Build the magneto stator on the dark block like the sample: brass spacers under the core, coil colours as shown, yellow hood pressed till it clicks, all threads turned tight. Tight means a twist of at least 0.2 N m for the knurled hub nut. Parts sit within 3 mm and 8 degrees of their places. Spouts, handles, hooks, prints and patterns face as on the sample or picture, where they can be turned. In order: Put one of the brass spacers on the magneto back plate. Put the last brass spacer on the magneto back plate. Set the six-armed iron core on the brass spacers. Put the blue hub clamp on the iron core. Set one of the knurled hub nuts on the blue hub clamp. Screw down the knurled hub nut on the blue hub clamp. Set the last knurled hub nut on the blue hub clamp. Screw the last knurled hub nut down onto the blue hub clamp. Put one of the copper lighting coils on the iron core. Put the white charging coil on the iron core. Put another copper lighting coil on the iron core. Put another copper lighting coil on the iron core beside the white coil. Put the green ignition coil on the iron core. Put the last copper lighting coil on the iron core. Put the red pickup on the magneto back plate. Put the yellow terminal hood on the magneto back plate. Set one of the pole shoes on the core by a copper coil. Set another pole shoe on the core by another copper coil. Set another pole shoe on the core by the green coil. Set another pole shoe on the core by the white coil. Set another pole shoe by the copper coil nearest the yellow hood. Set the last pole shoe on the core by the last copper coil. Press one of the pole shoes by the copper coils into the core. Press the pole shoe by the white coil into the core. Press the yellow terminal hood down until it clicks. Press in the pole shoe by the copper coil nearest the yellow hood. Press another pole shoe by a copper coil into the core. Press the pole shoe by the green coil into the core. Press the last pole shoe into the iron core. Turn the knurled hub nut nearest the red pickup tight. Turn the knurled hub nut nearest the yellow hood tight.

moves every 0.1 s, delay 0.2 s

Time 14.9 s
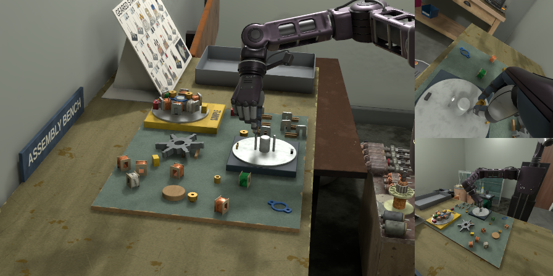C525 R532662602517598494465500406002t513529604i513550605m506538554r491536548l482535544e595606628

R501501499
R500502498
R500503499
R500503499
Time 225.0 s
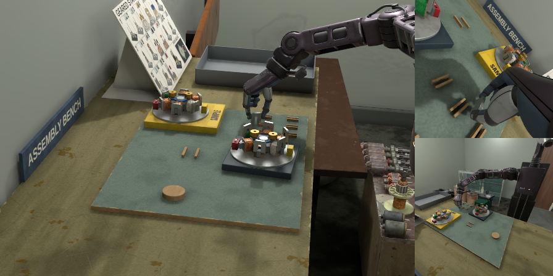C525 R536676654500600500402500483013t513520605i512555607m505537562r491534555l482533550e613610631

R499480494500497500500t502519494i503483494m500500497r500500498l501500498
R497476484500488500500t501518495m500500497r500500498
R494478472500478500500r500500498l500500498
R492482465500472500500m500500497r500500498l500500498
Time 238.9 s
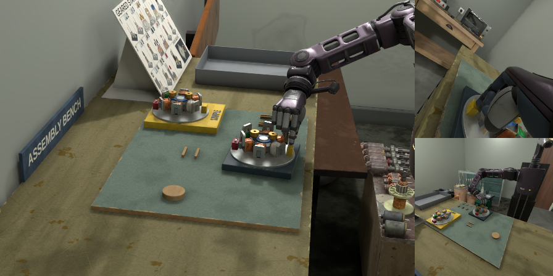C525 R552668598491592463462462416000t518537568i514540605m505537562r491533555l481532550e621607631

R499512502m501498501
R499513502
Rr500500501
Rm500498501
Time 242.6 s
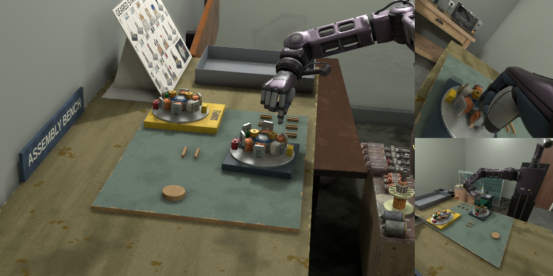C525 R545660610488592464453463420000t518537568i515537603m505536563r491534556l481532550e619607631

R497507503
R499507500
R500507499
R500508499
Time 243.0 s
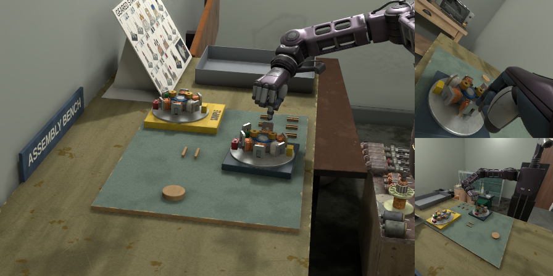C525 R541661614485593465447463423000t518537568i514540605m505536563r491534556l481532550e617607631

R500509499500500500500
R500511499
R500512499
R500514499
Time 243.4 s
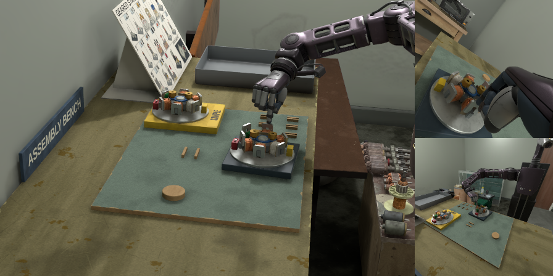C525 R541662614485592465448462424000t518537568i514542605m505536563r491534556l481532550e616608631

R500514498i500498499
R500513498
R501511498i500498499
hold
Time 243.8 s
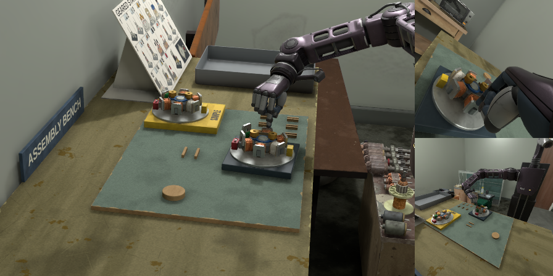C525 R541665614484592465448462424000t518537568i514540605m505536563r491534556l481532550e615609631

Ri501497499
hold
R500510498
R500504498i501496499
R500497498i500497499
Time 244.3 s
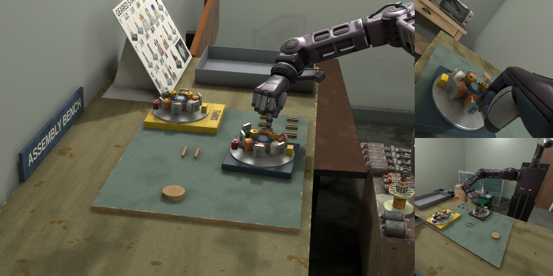C525 R541665615484592465448462424000t518537568i515541605m505536563r491534556l481532550e615609631

R497490497i500497499
R492485496i500499499
R481487493
R471493491
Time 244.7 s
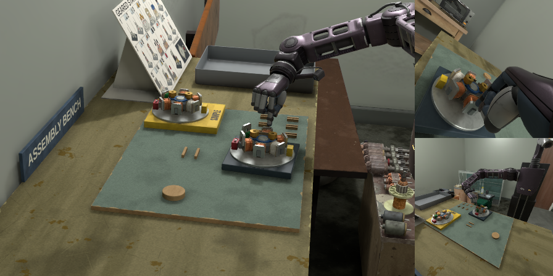C525 R540664614485593465447463424000t518537568i515538604m505536563r491534556l481532550e615608631

R471498492
R480501494
R491504497i500501500
R498505498e494499500
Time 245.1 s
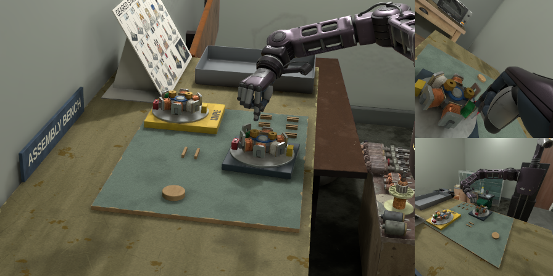C525 R531660612485593465447463423000t518537568i515537604m505536563r491534556l481532550e608609630

R500506499
R500506499
R500509499
R500510499i499502501
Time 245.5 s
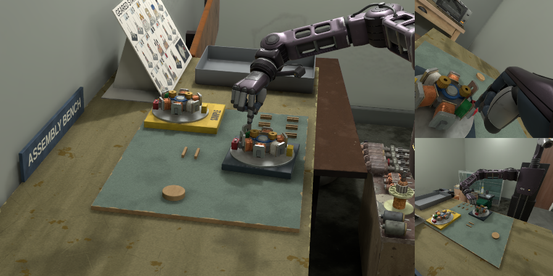C525 R528662611485593465448463423000t517536568i515537603m505536563r491534556l481532550e605609630

R500511499
R500510499i499503501
R500510499i499504501e499509499
R500511499
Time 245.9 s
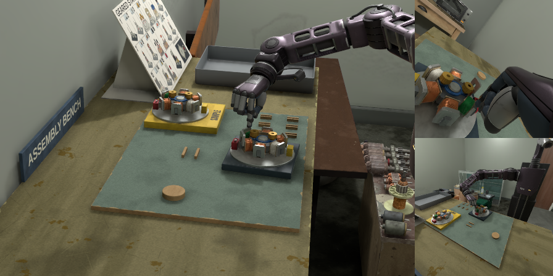C525 R528665611485592465447463424000t518537568i515538604m505536563r491534556l481532550e604610630

hold
R499511498i499505502
hold
hold
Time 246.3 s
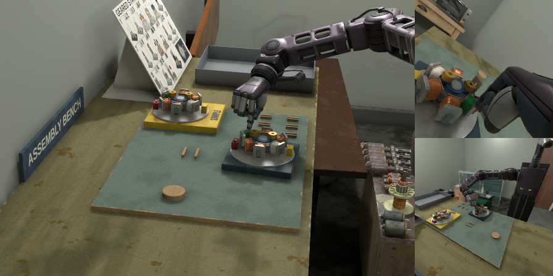C525 R529665611484592465448462424000t518537568i515538604m505536563r491534556l481532550e604612630

R499504498i499506502
R498497497
R497491494500498499500
R496485490500497500500
R494487479500492500500i500498499
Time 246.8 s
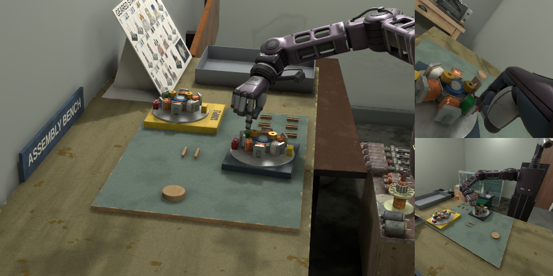C525 R528664611485593465448463423000t518537568i514544606m505536563r491534556l481532550e605611630

R491492470500488500500i501496499
R491497472500489500500
R493500480500492500500
R497503489500496500500
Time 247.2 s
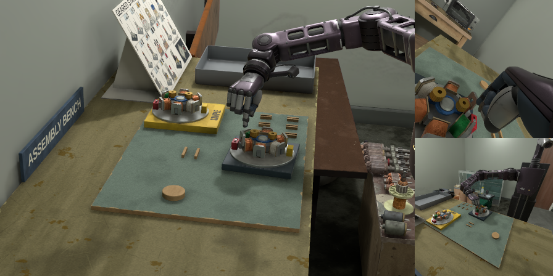C525 R526660602490592463457463418000t518537568i514541605m505536563r491534556l481532550e601611629

R500505496
R501507499
R500507499
R500509499
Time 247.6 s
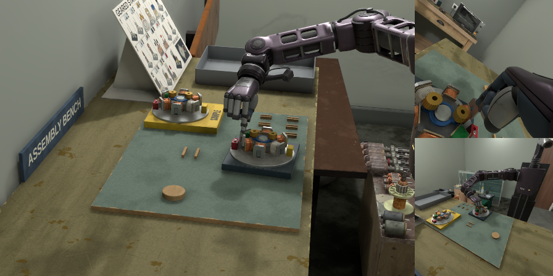C525 R525662599491592463461463416000t518537568i515541605m505536563r491534556l481532550e597612628

R500511499
R500512500
R501513500i500497499
R501514500i500496499
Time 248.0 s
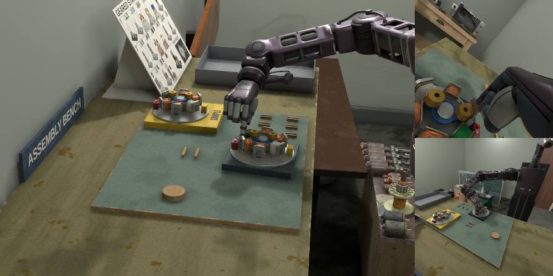C525 R524663598491592463462462416000t518537568i514543605m505536563r491534556l481532550e597613628

R500513499
R500511499i500496499
hold
hold
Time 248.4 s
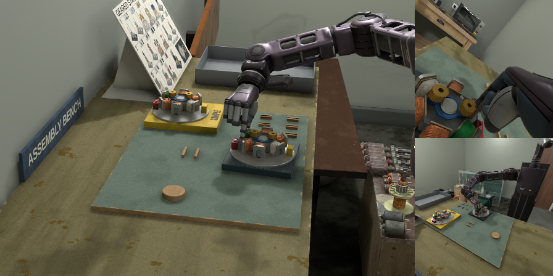C525 R524665599491592462462462416000t518537568i514541605m505536563r491534556l481532550e597614628

R500504500i500496498
R500497499i501495498
R500489499
R501483499i501495498e503490502
R501481499i500499500
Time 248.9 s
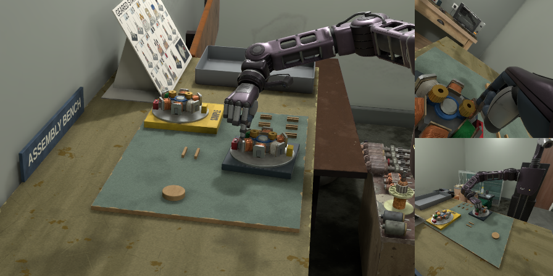C525 R524665599491592463462462416000t518537568i514541605m505536563r491534556l481532550e597614628

R500483498i500501501
R500490499
Ri500503501
hold
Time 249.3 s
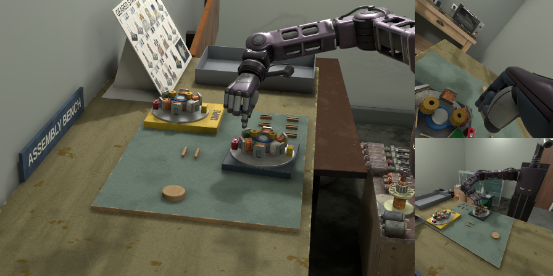C525 R525658599491593463461463416000t518537568i515538604m505536563r491534556l481532550e598611629

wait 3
Rt500500501i499504501
Rt500499513i498516503
Rt497485531i497533503
Rt496461535i498542501l501501500
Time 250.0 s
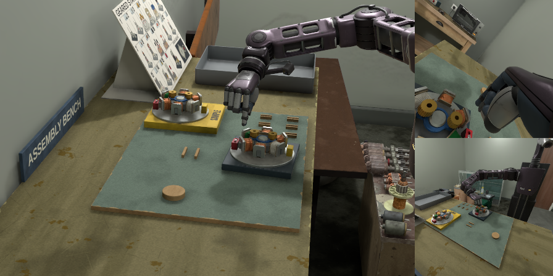C525 R525657599491593463461463416000t518537568i515540605m505536563r491534556l481532550e598610629

Rt496457523i499538497
Rt497466506
Rt499483498
hold
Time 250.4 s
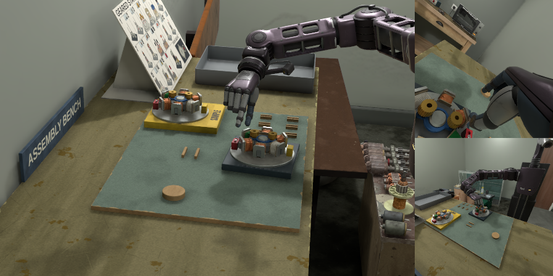C525 R525657599491593463461463416046t513500605i512582606m505536563r491534556l482533550e598610629

hold
hold
R501498499503497502500
R502497499505494504500t500505501i500495501
R503499499508490506500t500510499i500489495
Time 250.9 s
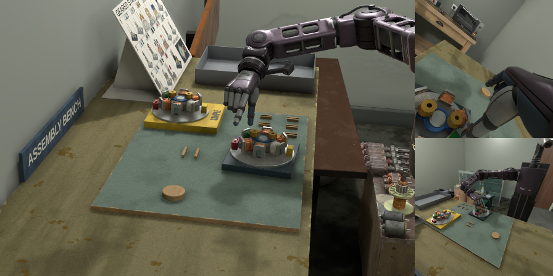C525 R525657599491593463462463415060t513489603i512587604m505536563r491534556l482533550e598610629

R505503499510486508500t500514494i500488491
R506505499512483511500t500513488i500491488
R506506499512481513500t500511488i501492489
R506506500511480515500t500511492i501490494
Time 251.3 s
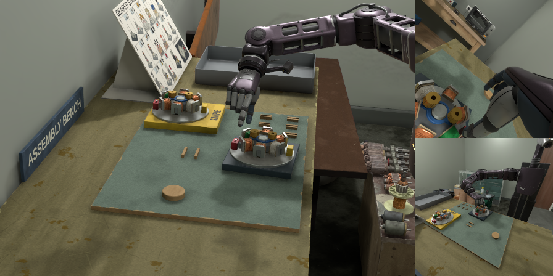C525 R526658599488595471476469408043t513499603i512575602m505536563r491534556l482533550e598610629

R507507500510479515500t501511496i501490497
R507508501508478516500t500506499i500495498m500500499r500500499
R507508501507478517500t500503499i500497500
R506508501505480516500t500501500e503499501
